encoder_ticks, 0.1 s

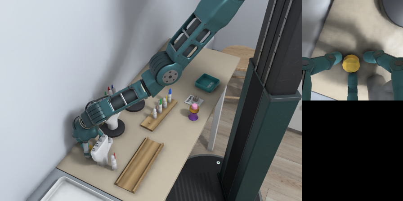R joints -14 32 37 -40 -46 -111, 572 71 19, 1 0 -100, -85 53 -1, 43, tips 0 -30 152, 26 15 152, -26 15 152. Torso joints 790. Base. Camera 395 846 997, -6 -72 -69, -100 8 0
1886,2416,2466,1589,1521,786,43,0,-30,152,26,15,152,-26,15,152,790,0,0,2048

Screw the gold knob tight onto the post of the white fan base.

1887,2418,2463,1592,1521,783,34,0,-26,152,22,13,152,-22,13,152,790,0,0,2048
